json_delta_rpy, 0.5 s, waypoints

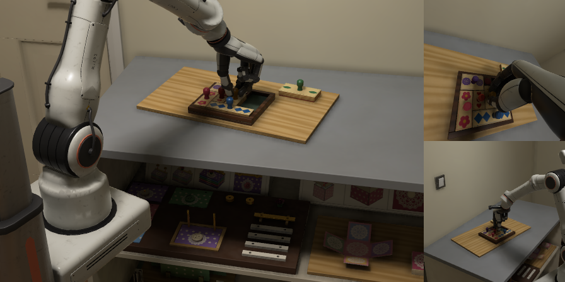R 696 -10 866, -2 6 -100, 93 -35 -4, 9, tips 21 52 177, 32 83 177, 7 80 175, -14 57 89, -30 57 80. Camera -822 -986 1753, 71 49 -50, 56 -83 -3

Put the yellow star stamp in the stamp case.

{"arm": {"position": {"x": -0.6, "y": -0.1, "z": -0.5}, "grip": 0.12, "thumb": {"thumb_x": 0.1, "thumb_y": -4.5, "thumb_z": 0.3}, "index": {"index_x": -0.2, "index_y": 4.4, "index_z": 0.3}, "middle": {"middle_x": -0.1, "middle_y": 4.9, "middle_z": 0.5}, "ring": {"ring_x": -0.2, "ring_y": -0.3, "ring_z": 0.8}, "little": {"little_x": 0.7, "little_y": 0.0, "little_z": -0.2}}}
